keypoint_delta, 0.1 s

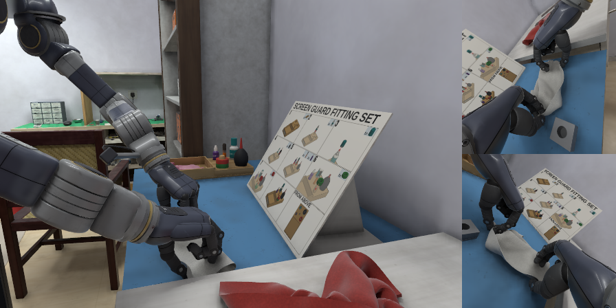R -58 288 437, 23 96 18, 75 -29 59, 31, tips 15 24 124, 24 70 125, 6 70 125, -10 40 66, -21 39 59. L -112 294 574, 3 100 -2, -90 3 44, 0, tips 16 -44 122, 23 -54 125, 6 -53 124, -10 -43 56, -22 -42 51. Base. Camera 310, 0 23 97, 100 0 0

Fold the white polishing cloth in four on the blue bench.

R503500502507496507477511483t501516496i499493499m500493498r500500498l501500497 L500500500t500492497i499506498m501503499r500500500l500500500 B500500500
